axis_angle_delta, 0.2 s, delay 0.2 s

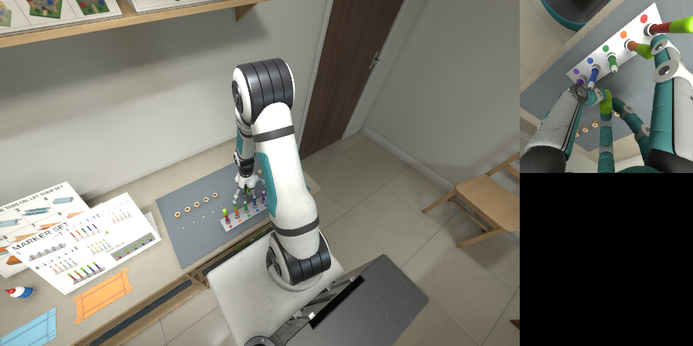R 458 -82 182, 0 -1 -100, 100 0 0, 11, tips 0 -13 146, 91 -30 144, 8 11 146, -9 12 146, -89 -29 145. Base. Camera 4 146 1000, 50 -33 -80, -55 -84 0

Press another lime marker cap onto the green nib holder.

position: -1.4 3.2 0.6; rotation: 0.90 0.43 0.02 0.4; gripper: 0.0; thumb: 0.0 1.3 -0.8; index: -0.1 0.1 0.1; middle: -0.7 -1.1 -0.7; ring: 0.7 -0.9 -0.6; little: 0.1 0.0 0.1
base: 0.0 0.0 0.0
